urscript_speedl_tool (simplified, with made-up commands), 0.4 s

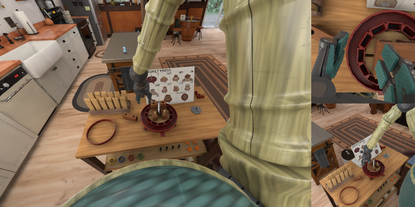R -74 500 513, 2 98 22, 100 -1 -7, 58. Base. Camera 704, 0 72 69, 100 0 0

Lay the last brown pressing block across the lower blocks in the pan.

speedl(in_tool([-0.013, -0.055, 0.013, 0.31, -0.01, -1.48]), a=5)
rq_move(124)
set_base([0.000, 0.000, 0.000])
